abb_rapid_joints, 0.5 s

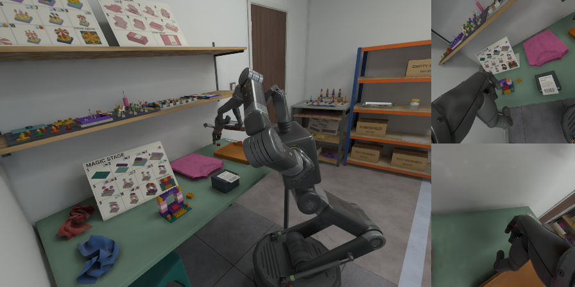R joints 58 76 -34 96 43 -95 95, 508 -582 71, 22 3 -97, 12 -99 0, 28, tips 16 17 107, 16 77 108, 6 44 74, -10 40 66, -21 39 60. L joints 147 46 -66 109 113 -105 54, 339 149 402, 0 0 -100, -94 35 0, 28, tips 16 -17 106, 16 -77 107, 6 -44 74, -10 -40 66, -21 -39 60. Torso joints 155. Base. Camera 308 1007 648, 11 -93 -34, -99 -8 -9
T_ROB_R: MoveAbsJ [57.6,75.7,-33.6,96.2,42.8,-95.0,95.1], vmax, fine, tool0;
T_ROB_R: g_MoveTo 27.8;
T_ROB_R: Set_thumb [15.6,17.3,106.5];
T_ROB_R: Set_index [16.2,76.7,108.1];
T_ROB_R: Set_middle [6.1,43.5,73.7];
T_ROB_R: Set_ring [-9.9,40.5,65.9];
T_ROB_R: Set_little [-21.5,38.7,59.6];
T_ROB_L: MoveAbsJ [147.0,45.9,-66.2,109.4,112.8,-105.0,54.4], vmax, fine, tool0;
T_ROB_L: g_MoveTo 28.1;
T_ROB_L: Set_thumb [16.4,-17.2,106.4];
T_ROB_L: Set_index [16.3,-76.8,107.4];
T_ROB_L: Set_middle [6.0,-43.8,73.9];
T_ROB_L: Set_ring [-9.9,-40.4,65.9];
T_ROB_L: Set_little [-20.9,-38.9,59.5];
Set_torso [155.1];
Set_base [0.0,0.0,0.0];

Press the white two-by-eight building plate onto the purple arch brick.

T_ROB_R: MoveAbsJ [54.7,78.9,-32.9,93.1,43.7,-93.9,98.3], vmax, fine, tool0;
T_ROB_R: g_MoveTo 27.9;
T_ROB_R: Set_thumb [15.5,17.2,107.1];
T_ROB_R: Set_index [16.1,76.8,108.0];
T_ROB_R: Set_middle [6.1,43.5,73.9];
T_ROB_R: Set_ring [-10.0,40.5,66.1];
T_ROB_R: Set_little [-20.9,38.8,59.0];
T_ROB_L: MoveAbsJ [147.0,45.8,-66.2,109.3,112.8,-105.0,54.4], vmax, fine, tool0;
T_ROB_L: g_MoveTo 27.8;
T_ROB_L: Set_thumb [16.3,-16.7,106.1];
T_ROB_L: Set_index [16.0,-77.4,107.2];
T_ROB_L: Set_middle [6.0,-43.8,74.0];
T_ROB_L: Set_little [-20.6,-38.9,59.6];
